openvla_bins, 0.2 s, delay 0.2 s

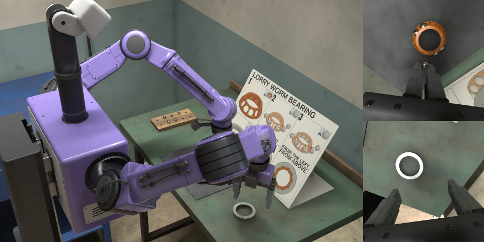R 207 223 1362, 1 83 56, 91 23 -35, 87. L 131 135 1607, 0 83 56, 41 -51 76, 11. Base. Camera 1911, -1 -83 -56

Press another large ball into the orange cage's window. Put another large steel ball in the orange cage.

128 128 128 128 128 128 235 127 132 132 128 128 128 23 128 128 128
